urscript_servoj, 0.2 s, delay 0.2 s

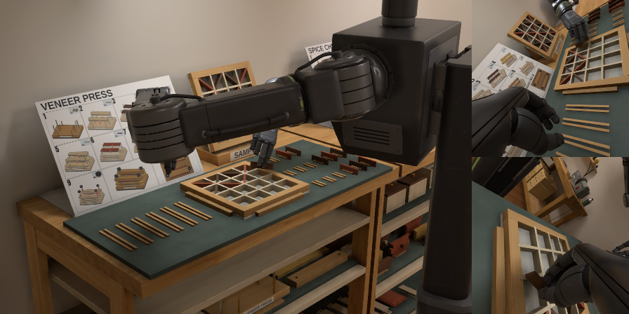R joints 56 58 -77 84 120 -66 -114, 473 -249 67, 21 18 -96, -46 89 6, 2, tips 12 31 105, 17 46 104, 4 46 104, -8 33 56, -18 33 51. L joints 77 48 -89 103 83 -47 -7, 520 109 164, 0 0 -100, -49 87 0, 13, tips 13 -27 105, 20 -52 106, 5 -52 105, -8 -34 56, -18 -33 50. Torso joints 831. Base. Camera -320 1216 705, 48 -80 -35, -86 -51 0
servoj([0.9764, 1.0124, -1.3387, 1.4594, 2.0888, -1.1479, -1.9814]) # right
rq_move(248) # right
set_thumb([0.012, 0.031, 0.105]) # right
set_index([0.017, 0.046, 0.104]) # right
set_middle([0.004, 0.046, 0.104]) # right
set_ring([-0.008, 0.033, 0.056]) # right
set_little([-0.018, 0.033, 0.051]) # right
servoj([1.3388, 0.8413, -1.5474, 1.7960, 1.4555, -0.8166, -0.1228]) # left
rq_move(215) # left
set_thumb([0.013, -0.027, 0.105]) # left
set_index([0.020, -0.052, 0.106]) # left
set_middle([0.005, -0.052, 0.105]) # left
set_ring([-0.008, -0.034, 0.056]) # left
set_little([-0.018, -0.033, 0.050]) # left
set_torso([0.831])
set_base([0.000, 0.000, 0.0000])

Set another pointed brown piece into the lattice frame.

servoj([0.9877, 0.9656, -1.3385, 1.4114, 2.0725, -1.1821, -2.0231]) # right
rq_move(255) # right
set_thumb([0.011, 0.039, 0.102]) # right
set_index([0.018, 0.043, 0.103]) # right
set_middle([0.004, 0.043, 0.102]) # right
set_ring([-0.009, 0.033, 0.056]) # right
servoj([1.3384, 0.8417, -1.5471, 1.7957, 1.4571, -0.8161, -0.1244]) # left
rq_move(214) # left
set_ring([-0.008, -0.034, 0.055]) # left
set_base([0.000, 0.000, -0.0001])
